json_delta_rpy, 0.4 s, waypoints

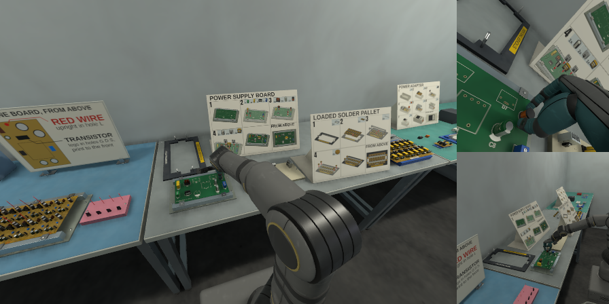R 503 41 42, 4 0 -100, 97 -25 4, 8, tips 13 24 105, 13 52 106, 5 37 55. Base. Camera 24 136 528, 78 -21 -59, -26 -97 0

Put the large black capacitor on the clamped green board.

{"arm": {"position": {"x": 1.6, "y": -6.1, "z": 17.2}, "rotation": {"roll": -0.1, "pitch": -1.3, "yaw": 1.2}, "grip": 0.24, "thumb": {"thumb_x": 0.0, "thumb_y": -7.5, "thumb_z": 0.0}, "index": {"index_x": 0.0, "index_y": 9.0, "index_z": 0.0}, "middle": {"middle_x": 0.0, "middle_y": -0.6, "middle_z": 5.7}}, "base": {"forward": 0.1, "left": 0.0, "turn_left": 0.0}}
